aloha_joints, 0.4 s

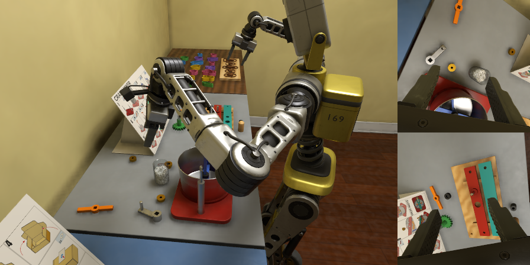R joints 139 84 -115 114 -86 90 -78, 407 -389 299, 37 1 -93, -88 -30 -36, 64. L joints 87 84 -60 115 90 -96 -116, 406 389 300, 38 -1 -92, 51 -83 22, 64. Torso joints 467. Base. Camera -3 937 705, 36 -78 -52, -91 -42 0
[1.519, 1.464, -1.041, 2.000, 1.571, -1.668, -2.028, 0.58, 2.428, 1.465, -2.011, 1.994, -1.508, 1.574, -1.354, 0.58, 0.467, 0.000, 0.000, 0.000]

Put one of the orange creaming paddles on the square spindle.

[1.424, 1.438, -1.102, 1.951, 1.449, -1.550, -2.069, 0.58, 2.427, 1.465, -2.011, 1.994, -1.508, 1.575, -1.355, 0.58, 0.467, 0.000, 0.000, 0.000]
